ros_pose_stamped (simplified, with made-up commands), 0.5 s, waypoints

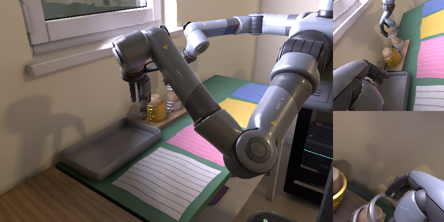R 598 -9 922, 2 4 -100, 99 -14 1, 66, tips 17 6 123, 27 87 125, 6 88 125, -14 43 56. L 448 392 1005, 0 -1 -100, -60 80 -1, 96, tips 17 13 122, 29 -106 123, 6 -107 125, -18 -107 121. Base. Camera -34 967 1344, 52 -74 -43, -83 -56 -3
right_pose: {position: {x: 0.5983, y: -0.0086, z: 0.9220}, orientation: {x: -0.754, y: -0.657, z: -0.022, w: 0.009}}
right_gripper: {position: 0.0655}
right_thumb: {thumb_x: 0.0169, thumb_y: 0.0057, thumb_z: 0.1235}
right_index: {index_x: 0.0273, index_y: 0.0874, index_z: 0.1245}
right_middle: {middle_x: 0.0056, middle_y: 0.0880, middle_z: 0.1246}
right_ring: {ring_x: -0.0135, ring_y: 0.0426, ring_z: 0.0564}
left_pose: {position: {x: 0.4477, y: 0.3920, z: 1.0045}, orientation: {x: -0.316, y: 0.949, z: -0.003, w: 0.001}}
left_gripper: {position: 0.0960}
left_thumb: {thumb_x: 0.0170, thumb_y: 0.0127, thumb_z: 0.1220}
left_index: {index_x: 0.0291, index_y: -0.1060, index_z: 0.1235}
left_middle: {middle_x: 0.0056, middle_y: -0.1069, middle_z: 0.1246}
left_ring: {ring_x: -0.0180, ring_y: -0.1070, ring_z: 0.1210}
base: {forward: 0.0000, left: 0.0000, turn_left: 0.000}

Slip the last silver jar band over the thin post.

right_pose: {position: {x: 0.6000, y: 0.0015, z: 0.9162}, orientation: {x: -0.753, y: -0.657, z: -0.025, w: 0.007}}
right_gripper: {position: 0.0508}
right_thumb: {thumb_x: 0.0181, thumb_y: 0.0178, thumb_z: 0.1234}
right_index: {index_x: 0.0264, index_y: 0.0803, index_z: 0.1245}
right_middle: {middle_x: 0.0056, middle_y: 0.0821, middle_z: 0.1242}
right_ring: {ring_x: -0.0134, ring_y: 0.0427, ring_z: 0.0563}
left_pose: {position: {x: 0.4477, y: 0.3919, z: 1.0046}, orientation: {x: -0.316, y: 0.949, z: -0.003, w: 0.001}}
